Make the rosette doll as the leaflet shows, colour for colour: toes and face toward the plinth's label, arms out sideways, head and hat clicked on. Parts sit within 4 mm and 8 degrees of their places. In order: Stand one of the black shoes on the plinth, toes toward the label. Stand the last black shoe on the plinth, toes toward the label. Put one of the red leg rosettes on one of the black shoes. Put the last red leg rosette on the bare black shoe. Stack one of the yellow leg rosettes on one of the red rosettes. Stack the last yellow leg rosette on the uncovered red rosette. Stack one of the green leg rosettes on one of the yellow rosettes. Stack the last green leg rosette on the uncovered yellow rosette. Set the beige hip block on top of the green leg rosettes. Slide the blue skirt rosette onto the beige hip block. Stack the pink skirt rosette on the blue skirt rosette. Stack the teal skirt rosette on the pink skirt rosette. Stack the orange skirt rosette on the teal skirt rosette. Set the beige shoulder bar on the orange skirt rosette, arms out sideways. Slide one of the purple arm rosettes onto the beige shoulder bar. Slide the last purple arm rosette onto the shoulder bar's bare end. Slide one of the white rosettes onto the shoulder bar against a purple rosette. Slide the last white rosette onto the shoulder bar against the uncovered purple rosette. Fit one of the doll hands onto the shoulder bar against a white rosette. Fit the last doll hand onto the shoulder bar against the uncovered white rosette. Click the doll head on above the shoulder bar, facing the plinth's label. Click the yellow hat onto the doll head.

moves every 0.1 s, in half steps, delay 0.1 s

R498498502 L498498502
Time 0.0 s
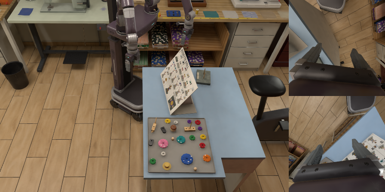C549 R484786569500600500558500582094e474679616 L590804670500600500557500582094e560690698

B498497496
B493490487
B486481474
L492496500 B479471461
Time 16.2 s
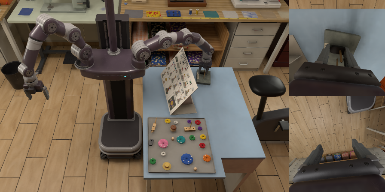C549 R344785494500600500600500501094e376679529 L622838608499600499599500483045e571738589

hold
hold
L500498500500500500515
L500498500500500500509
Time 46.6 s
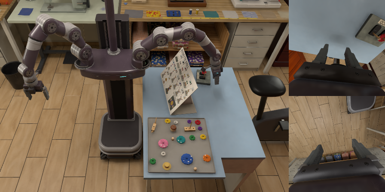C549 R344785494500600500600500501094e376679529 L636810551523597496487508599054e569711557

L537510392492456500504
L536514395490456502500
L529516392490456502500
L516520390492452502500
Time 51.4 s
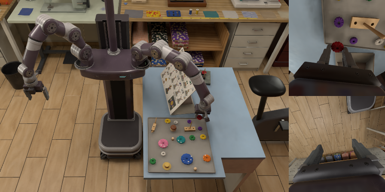C549 R344785494500600500600500501094e376679529 L598826499501598522400499507038e559721518

L540460596501494506500
L539472600501496506500
L535476603501496504500
L530482606502494502500
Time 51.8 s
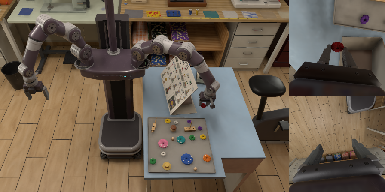C549 R344785494500600500600500501094e376679529 L606819518495598521400495503038e564716531

L524486607502494500500
L521490610502496498500
L515492611499496496500
L511494612499494496500
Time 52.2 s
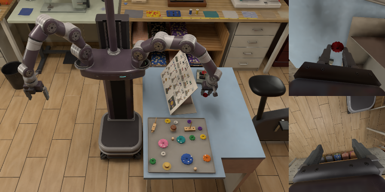C549 R344785494500600500600500501094e376679529 L611817540495598521400495499038e566712544

L511496612499494496500
L511496612501496496500
L512494610501496496500
L514490609502494498500
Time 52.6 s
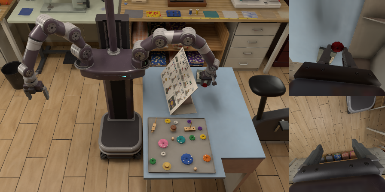C549 R344785494500600500600500501094e376679529 L614816566497598520400498495038e567710557

L516490609502494498500
L518492607504496497500
L517494601504496497500
L513498585
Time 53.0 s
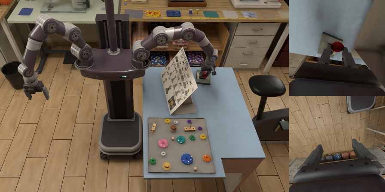C549 R344785494500600500600500501094e376679529 L617815585498598521400499492038e568712570

L512502567502498500500
L507504545
L505504525
L502502512
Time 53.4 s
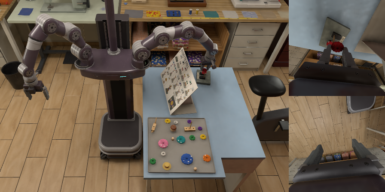C549 R344785494500600500600500501094e376679529 L619815598497598521400499491038e569715575

hold
hold
hold
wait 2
L500498498
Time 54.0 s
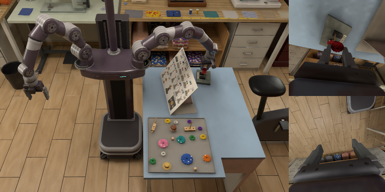C549 R344785494500600500600500501094e376679529 L620816599498598522400500491038e569715576

hold
L498500498
hold
L498498498
hold
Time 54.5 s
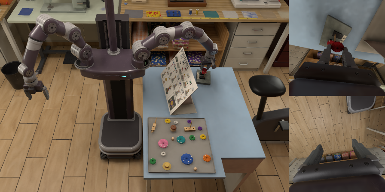C549 R344785494500600500600500501094e376679529 L620816598498598522400500491038e569716576

hold
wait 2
L506508501
L512516500
L512518500500500498500
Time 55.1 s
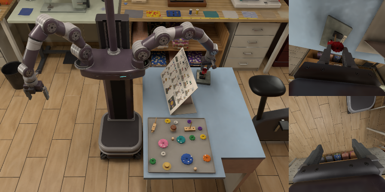C549 R344785494500600500600500501094e376679529 L621818598497598521400499491038e570718576

L510514500
L506512501
L500512500
L498512500
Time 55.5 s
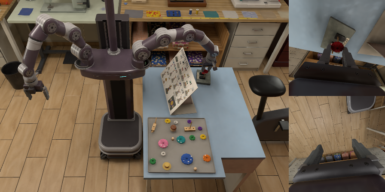C549 R344785494500600500600500501094e376679529 L623821598498598521400500491038e571721576

L498514500
L498522500
L498532498
L498542498
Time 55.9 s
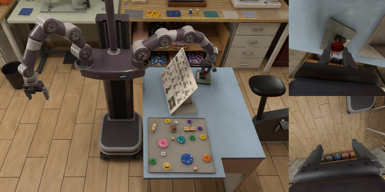C549 R344785494500600500600500501094e376679529 L623826598498598521400500490038e572725576

L498546500
L500536500
L498524500
hold
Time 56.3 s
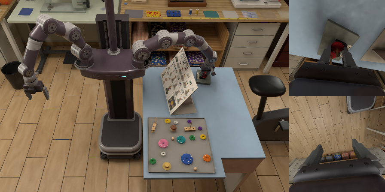C549 R344785494500600500600500501094e376679529 L623834598498598521400500491038e573731576

hold
hold
hold
L500500500500500500514
L500500500500500500510
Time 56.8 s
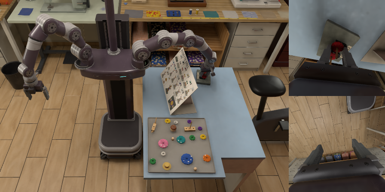C549 R344785494500600500600500501094e376679529 L622834598498598521400500491043e573731576

L498496498
L498484498
L498470498
L498450488500504500500
